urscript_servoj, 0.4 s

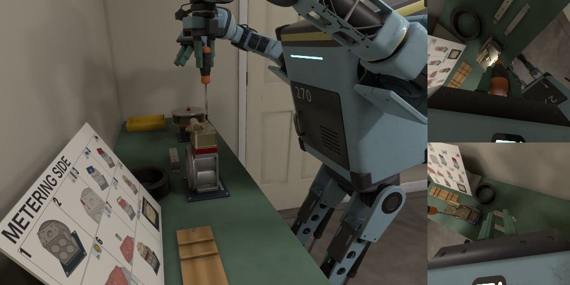R joints 143 73 -102 121 -81 66 18, 466 -282 1212, 54 35 -77, 54 -84 0, 20. L joints 139 0 -94 77 -58 92 14, 413 -71 1220, 1 -1 -100, -89 -46 0, 29. Torso joints 477. Base. Camera 556 735 1276, -19 -92 -35, -98 21 -3
servoj([2.5043, 1.2714, -1.7857, 2.1134, -1.4102, 1.1440, 0.3191]) # right
rq_move(210) # right
servoj([2.4320, 0.0036, -1.6474, 1.3505, -1.0046, 1.6144, 0.2448]) # left
rq_move(188) # left
set_torso([0.477])
set_base([0.000, 0.000, 0.0000])

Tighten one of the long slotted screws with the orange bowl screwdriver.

servoj([2.5087, 1.2713, -1.7829, 2.1137, -1.4084, 1.1466, 0.3200]) # right
servoj([2.5514, -0.0225, -1.8032, 1.3372, -0.8525, 1.5226, 1.1320]) # left
rq_move(229) # left
set_torso([0.476])
